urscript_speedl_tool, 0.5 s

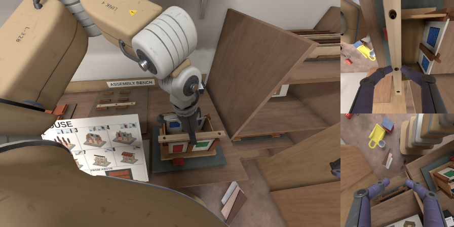R 383 263 47, -1 100 -1, -90 0 43, 34, tips 0 -25 146, 0 25 147. L 77 360 201, 25 97 2, -9 1 100, 15, tips 0 15 145, 0 -17 146. Base. Head 25 50. Camera 550, 0 77 64, 100 0 0

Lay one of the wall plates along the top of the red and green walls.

speedl(in_tool([0.000, 0.000, 0.000, 0.00, 0.00, 0.00]), a=5) # right
rq_move(186) # right
set_thumb([0.000, 0.000, 0.000]) # right
set_index([0.000, 0.000, 0.000]) # right
speedl(in_tool([0.003, -0.002, 0.027, 0.00, -0.01, 0.00]), a=5) # left
rq_move(255) # left
set_thumb([0.000, 0.000, 0.000]) # left
set_index([0.000, 0.000, 0.000]) # left
set_base([0.000, 0.000, 0.000])
set_head([0.00, 0.00])
